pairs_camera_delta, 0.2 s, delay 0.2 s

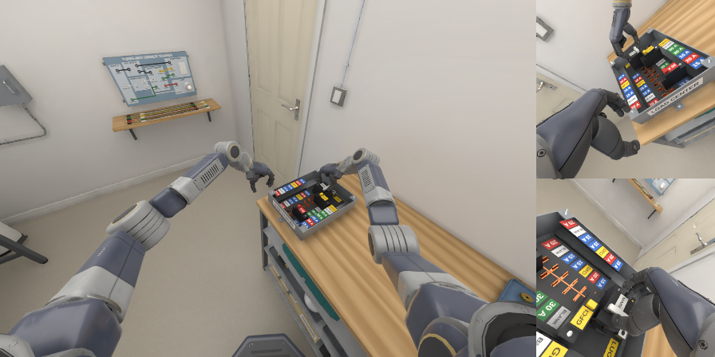R 262 28 829, 0 73 69, -60 -55 58, 35, tips 18 20 124, 24 71 125, 6 70 125, -10 43 56, -22 42 51. L -26 34 747, 0 73 68, -85 36 -39, 53, tips 15 -13 124, 24 -80 125, 7 -81 126, -10 -41 66, -21 -39 59. Base. Head -3 43. Camera 673, 0 -73 -68

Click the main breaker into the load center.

R: position x=+2 y=-3 z=-3 grip=-15 thumb thumb_x=-3 thumb_y=+16 thumb_z=-3 index index_x=-1 index_y=-7 index_z=-1 middle middle_x=-1 middle_y=-8 middle_z=-2 ring ring_x=+0 ring_y=+0 ring_z=+0 little little_x=+0 little_y=+0 little_z=+0 | L: position x=+1 y=+0 z=+1 rotation rx=+0.0 ry=+0.0 rz=+0.1 grip=+1 thumb thumb_x=+0 thumb_y=+1 thumb_z=+0 index index_x=+0 index_y=+0 index_z=+0 middle middle_x=+0 middle_y=+0 middle_z=+0 ring ring_x=+0 ring_y=+0 ring_z=-1 little little_x=+0 little_y=+0 little_z=+0 | base forward=+0 left=+0 turn_left=+0.0
